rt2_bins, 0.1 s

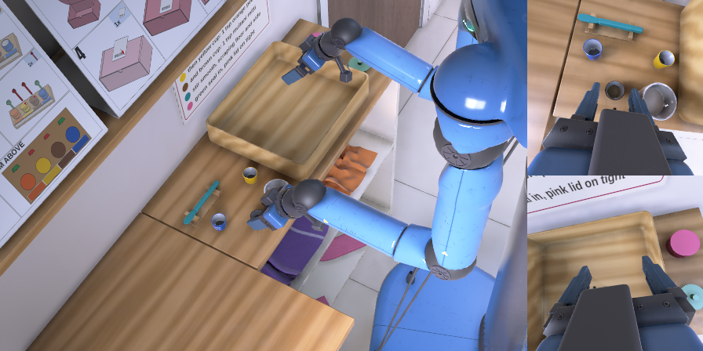R 495 -366 116, 60 -22 -77, -34 -94 0, 94. L 508 54 41, 60 -23 -77, -35 -94 0, 54. Base. Camera 139 1037 1554, 20 -57 -79, -97 -21 -10

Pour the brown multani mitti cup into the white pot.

0 128 128 128 128 128 128 0 130 127 126 128 128 128 109 128 128 128
